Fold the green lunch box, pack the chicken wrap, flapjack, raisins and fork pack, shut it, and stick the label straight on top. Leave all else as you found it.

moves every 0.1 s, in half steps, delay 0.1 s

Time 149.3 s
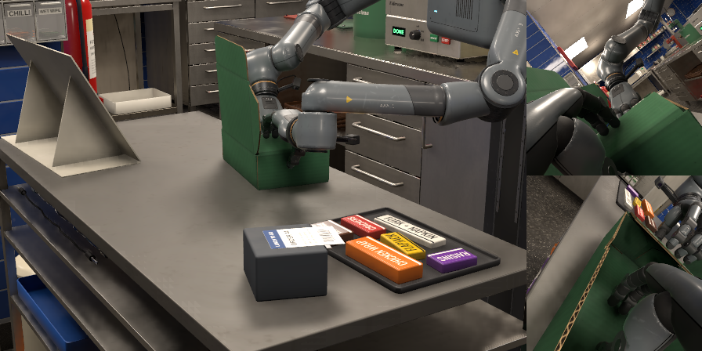C517 R508636718491600496525498403046t516517623i527579624m506580625r484580621e543565819 L513619680479578560526563427060t517491623i527416625m506414625r484415621e611584645

L494510504472500490500
L496512505470500489500t500496500i500502500m500502499r500504500
L496512505472500490500t500492500i500505500m500503500r500504500
L494512504474500491500m500503500
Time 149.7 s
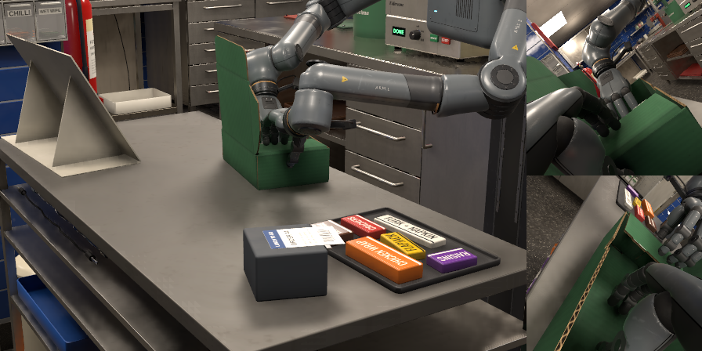C517 R508636719491600496524498403046t516517623i527580624m506580625r484580621e544565819 L513621680485589543529545416052t517486623i527419625m506416625r485421621e611582643

L495512502475500491500m500503500r500503500
L496512500477500492500i500505500m500504500r500503500
L496512498479500493500t500496499i500505499m500504499
L496512498480500491500t500496499i500506499r500502500
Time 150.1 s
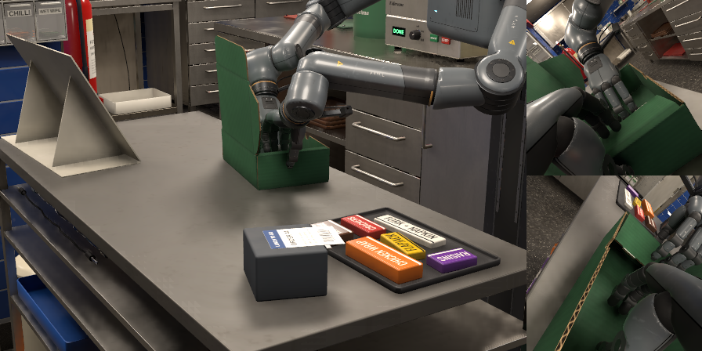C517 R508636719491600496524498403046t516518623i527580624m506580625r484580621e544565819 L513623680490596526532528409045t517482623i526422625m506419625r485425621e610580641

L496514498480500491500t500496500m500503500r500502500
L496514500481500494500i500504500m500502500r500502500
L497518501481500494500t500496500i500504500m500502500r500502500
L496518500484500493500t500496499i500504500m500502500r500502500
